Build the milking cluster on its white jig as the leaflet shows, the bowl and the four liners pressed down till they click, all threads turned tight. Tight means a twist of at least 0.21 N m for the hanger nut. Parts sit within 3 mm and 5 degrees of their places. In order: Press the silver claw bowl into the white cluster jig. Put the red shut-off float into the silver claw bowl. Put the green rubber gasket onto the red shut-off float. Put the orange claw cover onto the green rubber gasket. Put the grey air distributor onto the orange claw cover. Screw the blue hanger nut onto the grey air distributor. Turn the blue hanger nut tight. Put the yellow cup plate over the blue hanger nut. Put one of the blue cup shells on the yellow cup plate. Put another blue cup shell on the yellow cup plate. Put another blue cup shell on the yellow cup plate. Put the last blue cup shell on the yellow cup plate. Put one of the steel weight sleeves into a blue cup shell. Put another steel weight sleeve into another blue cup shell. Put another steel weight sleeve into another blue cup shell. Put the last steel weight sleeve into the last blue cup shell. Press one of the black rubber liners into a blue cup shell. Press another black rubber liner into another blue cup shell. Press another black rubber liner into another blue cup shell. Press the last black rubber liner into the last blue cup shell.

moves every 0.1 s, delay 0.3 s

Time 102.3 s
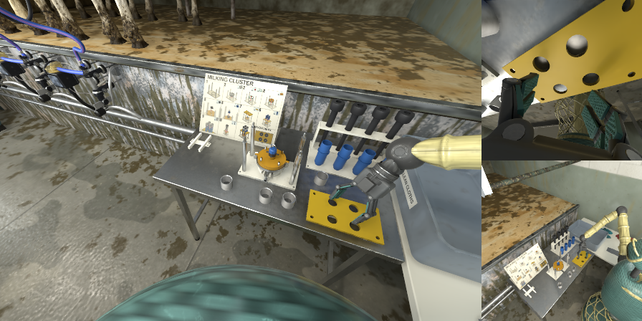C545 R585633330461591483540500408087e661509260

R500515500e501508509
R499513500e501506508
R499508500
hold
hold
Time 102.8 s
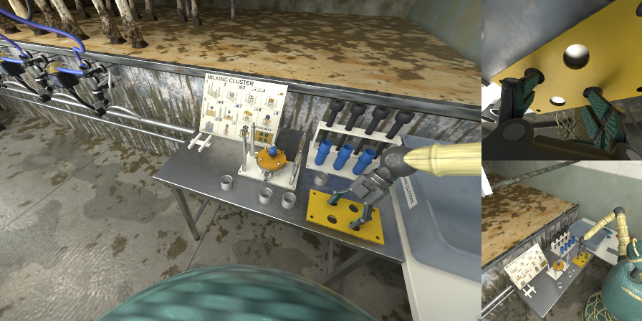C545 R585642330461591483540500408087e661513265

R500500500
R500500500500500500473
hold
hold
hold
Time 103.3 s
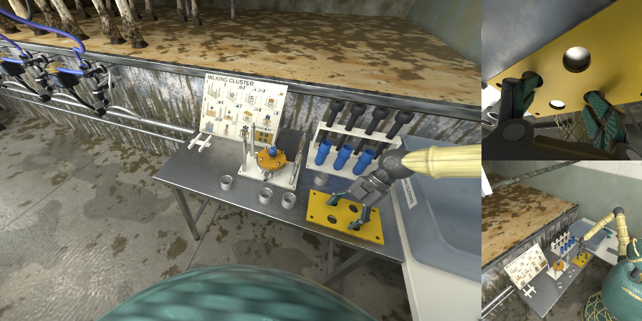C545 R585643330461591483540500408087e661513265

R499499500
R499490500
R499477500
R498461501e499487478
R497451502e498485475
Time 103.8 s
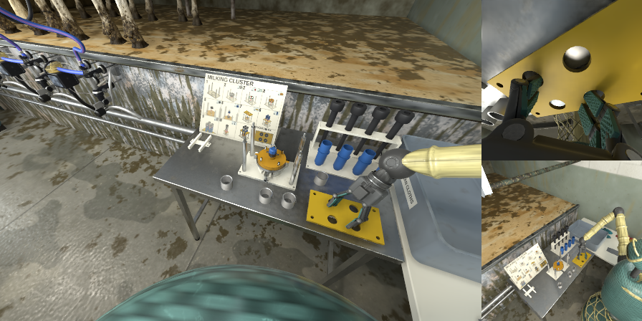C545 R585642330461590483540500408076e661513265

R496446504e496483476
R494445506e494482480
R491447509e492483486
R488448512e489482493
R484450515e486481501
